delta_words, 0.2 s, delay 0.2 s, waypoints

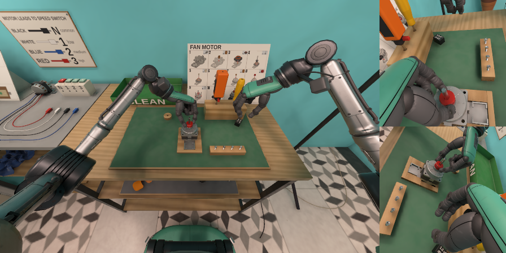R 199 300 337, 0 100 0, -97 0 25, 20, tips 15 29 124, 23 64 125, 6 64 125, -10 40 66, -21 39 59. L -1 358 352, 17 92 -36, -89 -2 -46, 13, tips 16 -25 124, 15 -63 126, 7 -44 68, -10 -42 60, -21 -41 54. Base. Head 0 39. Camera 455, 0 74 68, 100 0 0

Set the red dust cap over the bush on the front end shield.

R left 1 open 1t500499500i501501501m500500500r500500499l500501499 L right 0 tipaway 1 open 5t500503500i500496500m500500500r500500499l500500500 B500500500 E499500
